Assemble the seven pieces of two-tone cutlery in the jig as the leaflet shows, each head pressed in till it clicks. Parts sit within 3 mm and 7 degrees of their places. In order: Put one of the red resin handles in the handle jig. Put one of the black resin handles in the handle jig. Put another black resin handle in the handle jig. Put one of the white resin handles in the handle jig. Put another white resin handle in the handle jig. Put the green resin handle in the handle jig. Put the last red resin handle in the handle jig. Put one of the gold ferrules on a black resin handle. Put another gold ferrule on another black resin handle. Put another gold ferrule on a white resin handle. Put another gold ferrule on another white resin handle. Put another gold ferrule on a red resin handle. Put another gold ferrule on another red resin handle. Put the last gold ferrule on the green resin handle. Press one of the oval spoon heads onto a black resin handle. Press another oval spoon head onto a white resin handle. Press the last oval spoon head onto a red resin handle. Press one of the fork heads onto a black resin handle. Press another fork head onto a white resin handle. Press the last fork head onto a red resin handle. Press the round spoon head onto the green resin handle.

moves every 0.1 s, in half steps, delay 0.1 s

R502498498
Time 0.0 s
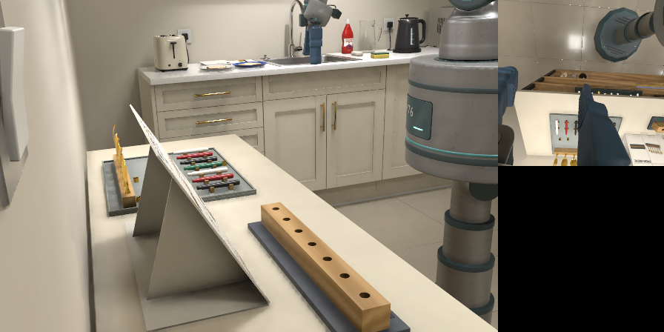C518 R549543629500600500507500400090e594406586

B502497502
B507489506
B513479512
B520469518
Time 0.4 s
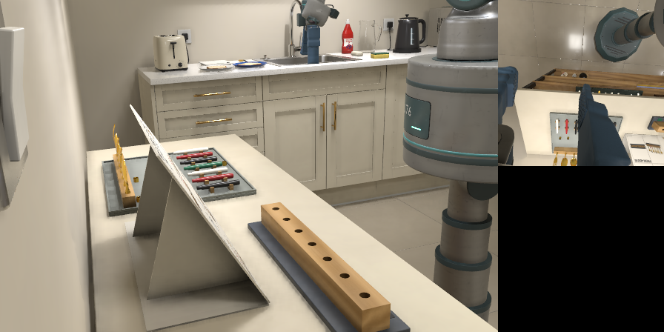C518 R546543630500600501509501400090e592406588

B526461523
B530454526
B533449529
B535447530
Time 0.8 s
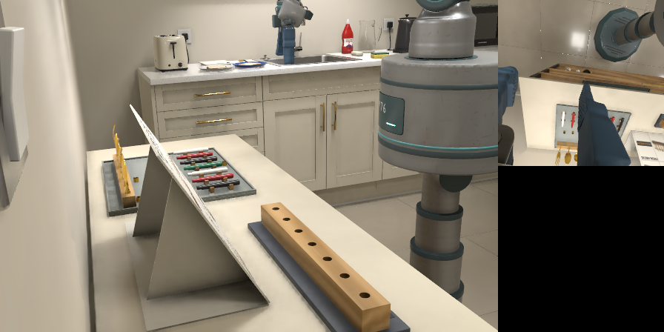C518 R524543642500600500517500401090e572406604

B535448530
B533450529
B530455526
B526461522
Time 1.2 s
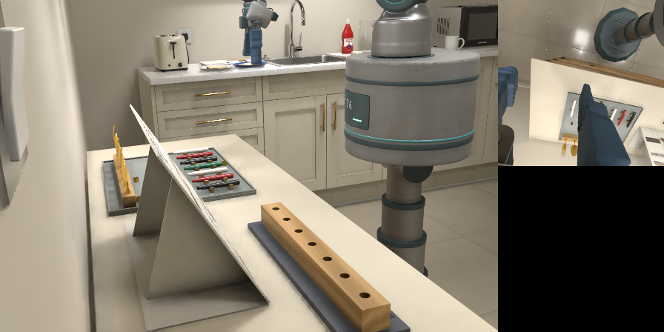C518 R500543652500600500525500403090e552406618

B520469518
B513479512
B507490506
hold
